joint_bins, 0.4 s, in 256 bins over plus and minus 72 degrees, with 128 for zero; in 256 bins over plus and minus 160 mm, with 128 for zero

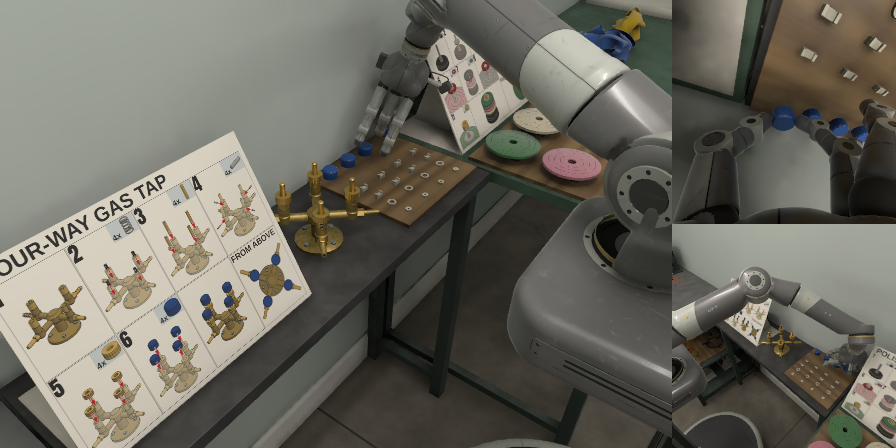R joints 12 68 -47 69 -90 -75 20, 687 -375 63, 27 13 -95, -35 94 3, 30, tips 0 -28 176, 30 104 171, 0 25 178, -30 105 171. Torso joints 757. Base. Camera 8 666 727, 49 -62 -61, -79 -62 0

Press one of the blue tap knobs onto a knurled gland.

121 116 125 141 125 125 123 25 128 128 128 128 128 129 128 128 128 128 128 128 128 128 128 128
